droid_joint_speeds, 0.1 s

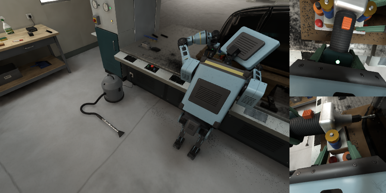R joints 123 -6 -70 39 114 -69 -50, 632 159 309, -2 78 -62, 100 2 0, 56. L joints 141 47 -81 106 -84 98 -127, 522 227 342, 31 -3 -95, -11 -99 0, 70. Torso joints 361. Base. Camera -1038 -113 1046, 56 45 -70, 64 -77 1

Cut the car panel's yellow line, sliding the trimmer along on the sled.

[-0.03, 0.08, 0.00, 0.11, 0.00, 0.01, 0.03, 0.85, 0.01, -0.06, -0.02, -0.01, 0.00, -0.01, 0.05, 0.45, 0.004, 0.000, 0.000, 0.00]
